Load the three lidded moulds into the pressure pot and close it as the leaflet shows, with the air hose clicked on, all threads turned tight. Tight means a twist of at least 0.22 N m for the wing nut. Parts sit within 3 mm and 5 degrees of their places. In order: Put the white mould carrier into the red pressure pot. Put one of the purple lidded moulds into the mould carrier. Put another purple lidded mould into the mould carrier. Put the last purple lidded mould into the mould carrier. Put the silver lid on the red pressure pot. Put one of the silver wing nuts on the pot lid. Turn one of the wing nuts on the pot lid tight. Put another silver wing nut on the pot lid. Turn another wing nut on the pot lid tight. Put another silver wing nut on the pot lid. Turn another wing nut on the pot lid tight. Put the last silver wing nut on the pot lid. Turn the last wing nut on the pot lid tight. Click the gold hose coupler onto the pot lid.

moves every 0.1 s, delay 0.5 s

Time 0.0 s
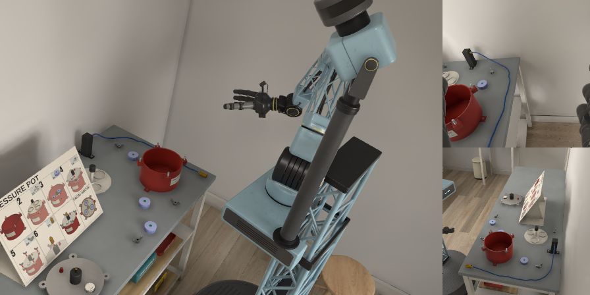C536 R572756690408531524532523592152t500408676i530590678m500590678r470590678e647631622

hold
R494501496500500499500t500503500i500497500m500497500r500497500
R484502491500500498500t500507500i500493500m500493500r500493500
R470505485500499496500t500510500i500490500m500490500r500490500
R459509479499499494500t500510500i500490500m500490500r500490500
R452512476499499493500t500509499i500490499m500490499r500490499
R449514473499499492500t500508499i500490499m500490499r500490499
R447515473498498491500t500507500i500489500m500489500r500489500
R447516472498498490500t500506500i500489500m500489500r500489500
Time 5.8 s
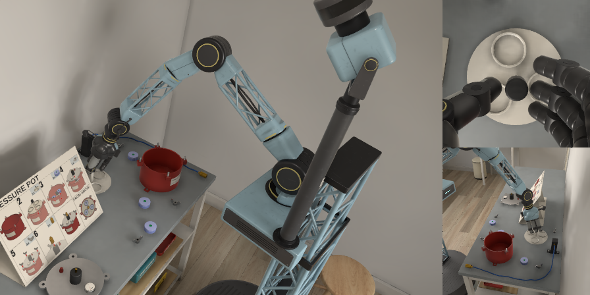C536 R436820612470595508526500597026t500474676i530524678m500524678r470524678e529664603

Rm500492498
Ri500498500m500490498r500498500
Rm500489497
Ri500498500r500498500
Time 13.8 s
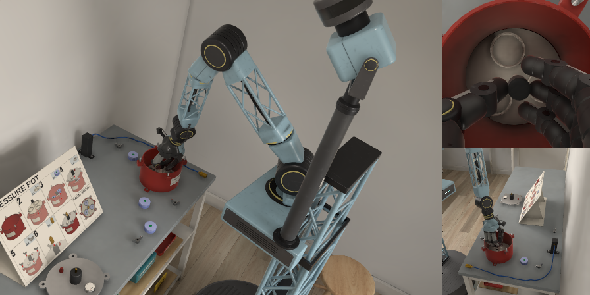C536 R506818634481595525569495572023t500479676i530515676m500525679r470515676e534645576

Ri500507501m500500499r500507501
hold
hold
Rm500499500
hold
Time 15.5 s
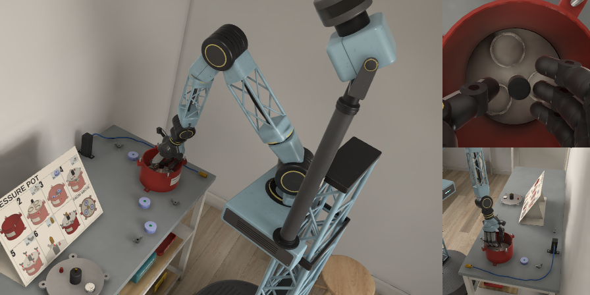C536 R506817634481595525569495572038t500468676i530529678m500530678r470529678e535644577

R491479508500501500500
R485484511500502500500t500498500
R477490514499503499500
R475493518498504499500
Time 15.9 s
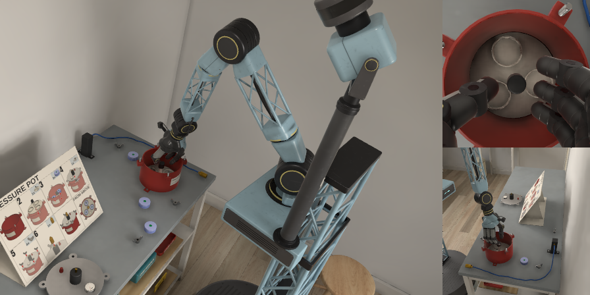C536 R505808634480595525569495572044t500465676i530533678m500533678r470533678e548635583

R474493520499504500500
R464497527499505500500
R455505534499508500500e485527531
R459523538498509500500e473537529
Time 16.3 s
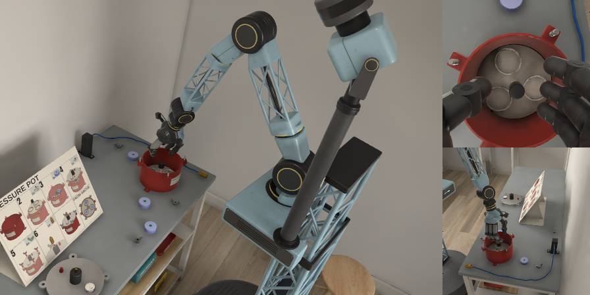C536 R499800638482595526571495570055t500460676i530538678m500538678r470538678e558632595

R468539532498509500500
R479550522499509500500
R488552514500508500500
R495542506500505500500
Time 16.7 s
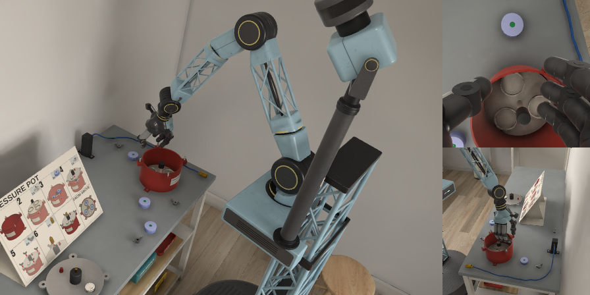C536 R485798648485596525576495564055t500460676i530538678m500538678r470538678e556640608

R499529502501503501500
R501515501501501501500
hold
hold
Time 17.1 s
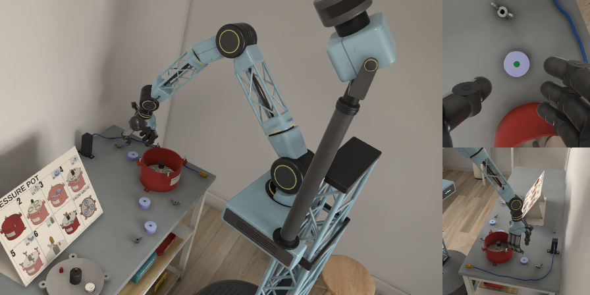C536 R472816660490597524585495553055t500460676i530538678m500538678r470538678e542659618

hold
hold
hold
R501502501
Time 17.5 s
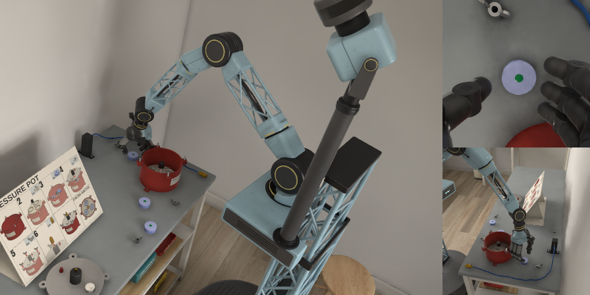C536 R471827661491597524587496550055t500460676i530538678m500538678r470538678e538664618

R502504501
R502505502e496502498
R502505501
R500505500
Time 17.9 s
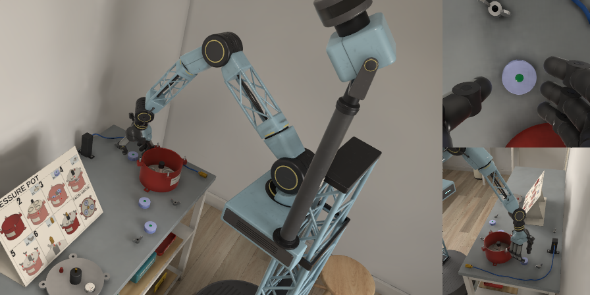C536 R471827661491597524587496550055t500460676i530538678m500538678r470538678e538664618

R500506500
R500506500
R501505500
R501505500
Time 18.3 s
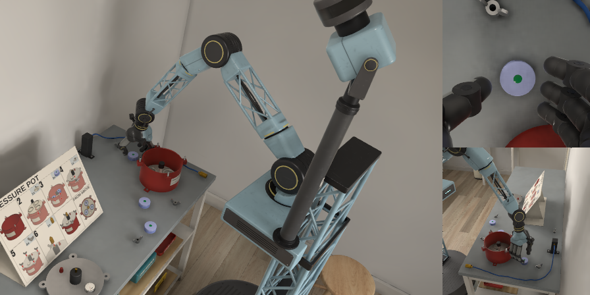C536 R472828662491597524587496550055t500460676i530538678m500538678r470538678e536665618

R500505500
R500505500
R500504500
R500504500
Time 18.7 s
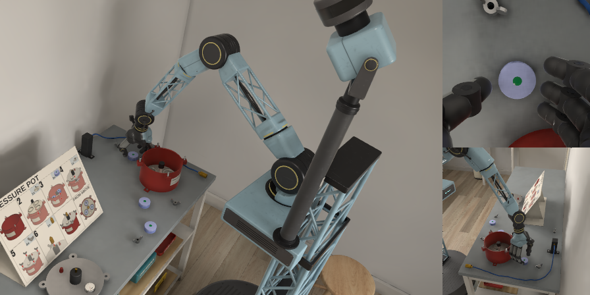C536 R472831662491597524587496550055t500460676i530538678m500538678r470538678e535667618

R500504500
R500505500
R500500500
Rr500500501
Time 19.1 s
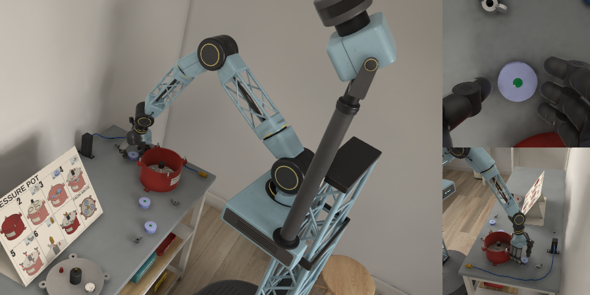C536 R472833662491597524587496550055t500460676i530538678m500538678r470538678e534669618

hold
hold
hold
hold
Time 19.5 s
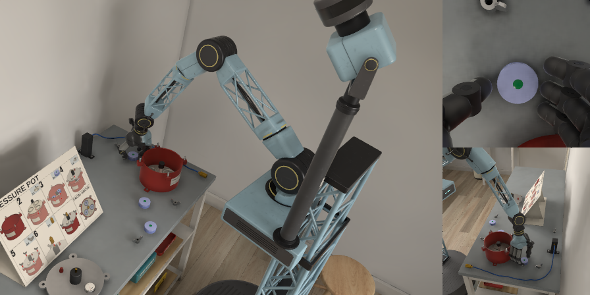C536 R472834662491597525586495550055t500460676i530538678m500538678r470538677e534669618

Rt500501500i500499500m500499500r500499500
Rt500505500i500496500m500495500r500495500
R501501500t500508500i500492500m500492500r500492500
Rt500511500i500489500m500489500r500489500
Rt500507500i500494500m500494500r500493500
Rt500502500i500501500m500499500r500499500
R499499500500501500500t500505498i500501499m500497498r500501499
R498490499500504499500t500508497i500499499m500495498r500499499
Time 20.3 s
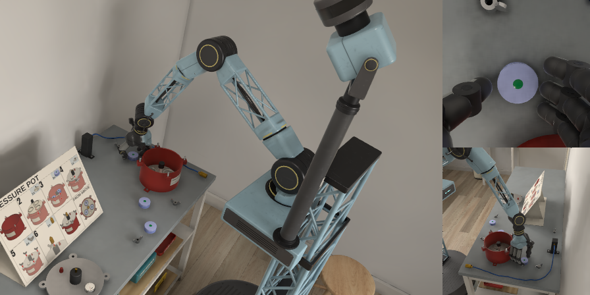C536 R472834662491597524586495550051t500461676i530536678m500536678r470537678e534669618

R497478499499508498500r500498499
R496464499499514497500t500508498i500496500m500491499r500496500
R496455499500520496500m500490498r500496500e505480485
R498452495501523495500e505480484
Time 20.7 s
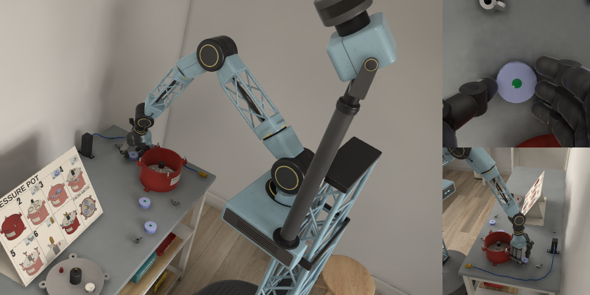C536 R472834662491597524587495550042t500467676i530530678m500532679r470531678e534669618

R503453493502524495500m500489498r500498500e508481488
R512457494502525495500t500507499i500499500r500498500e508481488
R518462493502525495500i500499500e510482491
R524469489503525495500m500488498e510483490
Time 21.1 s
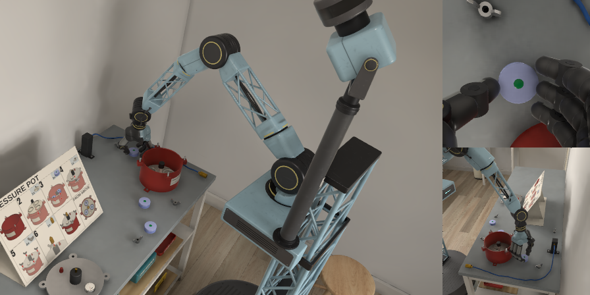C536 R471823661498597525593493535041t500470675i530528677m500534678r470529677e537662615

R531476488504525496500
R537483486504525496500
R540489483504525496500t500509498i500498500m500488497r500499500e509486490
R542495481505526497500e511488495
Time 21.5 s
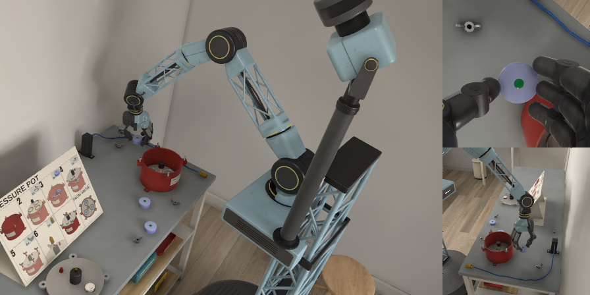C536 R475803659514596525599486499040t500470675i530526677m500533679r470526677e541654610

R544501477505526498500
R543508472504524499500
R538516470504521500500
R524526479503515500500e496505504
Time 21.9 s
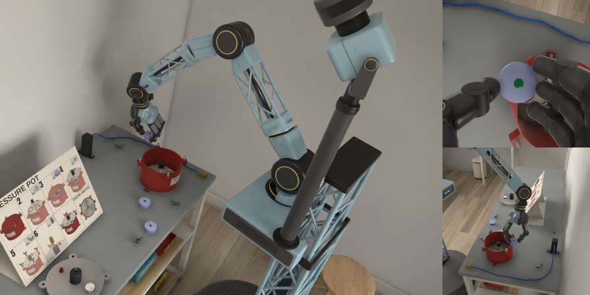C536 R489794654527593524591483462040t500470676i530525677m500533679r470525677e546646605

R509533489502509500500e490516514
R502531497
R500524499
R500512499
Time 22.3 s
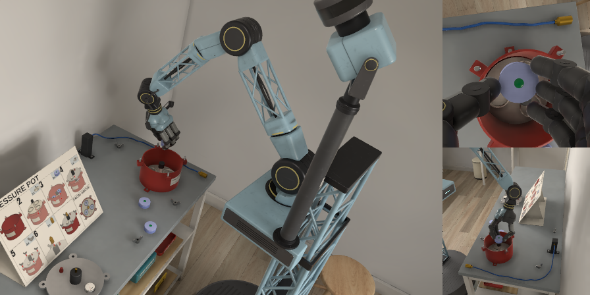C536 R508796643535592519571487431039t500470676i530524677m500533679r470525677e549641600

Rt500506498i500501500
R500499500500500501500t500503499i500502500m500489497r500502500
R500499500i500503501m500490498
hold
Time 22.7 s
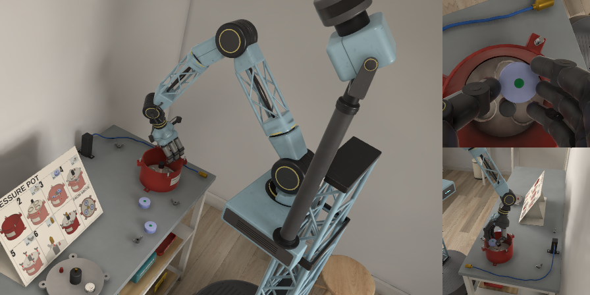C536 R512808639538591517563489423039t500470676i530524677m500533679r470525677e544648605

R501501501
R501507502
R502515504
R501523504
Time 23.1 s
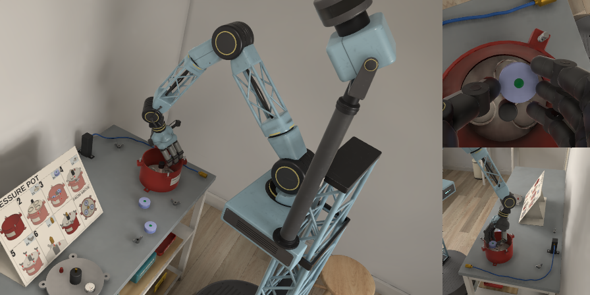C536 R512810639537591517563489423040t500469676i530525677m500533679r470525677e543648605

R501527503
R501526501
R501523500t500506499i500499499
R501519500t500507498m500489497r500499500
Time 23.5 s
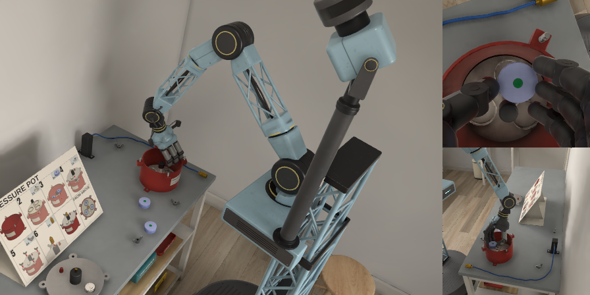C536 R513812640537591517563489423040t500469676i530526678m500532679r470526677e542651606

R501515500t500508498i500499499
R500508500t500507498i500501500
R500502500
Ri500501500
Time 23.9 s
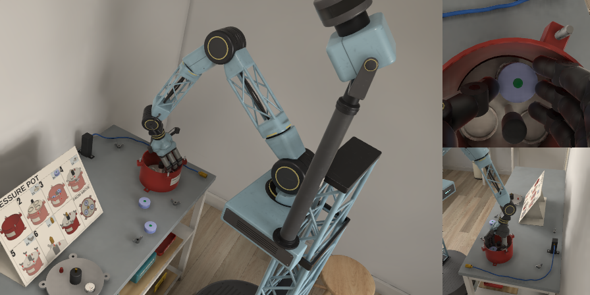C536 R513824641537591517563489423040t500469676i530526678m500532679r470526677e536659609

Rt500504500i500501501m500491498r500501501
Rt500506499m500490497
R500502500t500507498i500500501r500499500
R500504500499499500500t500508498r500499499
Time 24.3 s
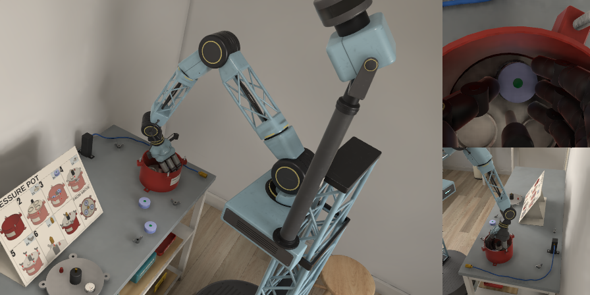C536 R513829641537591517563489423040t500469676i530525677m500532679r470526677e534662610

R500505500i500499499
R500504500t500506499i500501500m500491498r500501500
R500503499t500505499
R500500500
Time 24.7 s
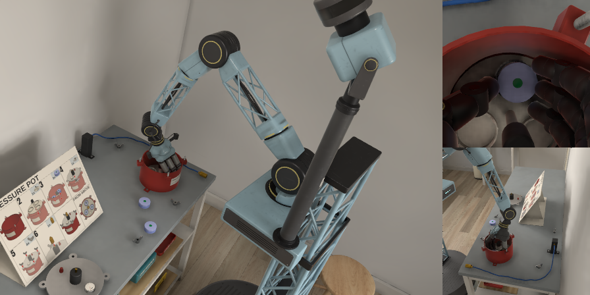C536 R513829641537591517563489423040t500468676i530525678m500532679r470527678e534662610

Rt500506499r500501501
R500500499
hold
hold
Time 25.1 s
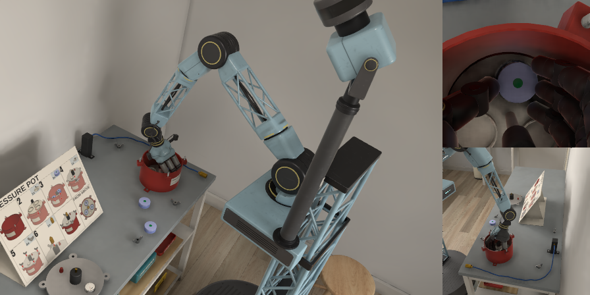C536 R513831641537591517563488424040t500469676i530525677m500532678r470525677e534663611

hold
Rt500504499m500493499
R500500500500501499500t500501500m500498500
Rt500499500m500501500
